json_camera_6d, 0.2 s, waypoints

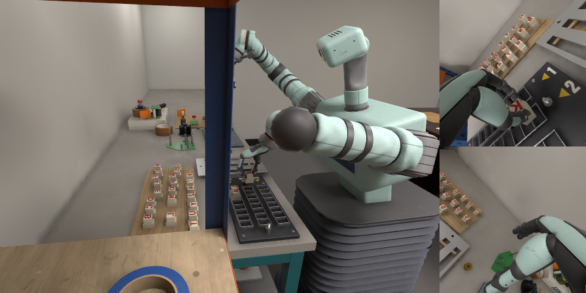R 12 -252 1022, -2 93 37, -99 4 -14, 81, tips 13 -10 103, 18 89 104, 3 90 105. L 100 91 848, -2 93 37, 99 -4 15, 18, tips 13 -24 104, 17 -54 105, 3 -54 105. Base. Camera 470, 2 -93 -37
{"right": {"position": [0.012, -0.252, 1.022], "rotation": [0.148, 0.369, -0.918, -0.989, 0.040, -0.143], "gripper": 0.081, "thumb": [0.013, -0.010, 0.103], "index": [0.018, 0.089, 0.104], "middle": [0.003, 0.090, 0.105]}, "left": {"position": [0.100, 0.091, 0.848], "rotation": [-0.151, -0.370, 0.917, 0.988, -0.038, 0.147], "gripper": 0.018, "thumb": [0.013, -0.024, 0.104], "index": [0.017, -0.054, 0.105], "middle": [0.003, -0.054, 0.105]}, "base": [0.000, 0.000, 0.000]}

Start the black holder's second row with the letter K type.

{"right": {"position": [0.012, -0.252, 1.022], "rotation": [0.148, 0.369, -0.917, -0.989, 0.041, -0.143], "gripper": 0.081, "thumb": [0.013, -0.010, 0.103], "index": [0.018, 0.089, 0.104], "middle": [0.003, 0.090, 0.105]}, "left": {"position": [0.099, 0.105, 0.854], "rotation": [-0.122, -0.415, 0.901, 0.992, -0.023, 0.124], "gripper": 0.002, "thumb": [0.013, -0.033, 0.102], "index": [0.017, -0.048, 0.104], "middle": [0.003, -0.049, 0.104]}, "base": [0.000, 0.000, 0.000]}
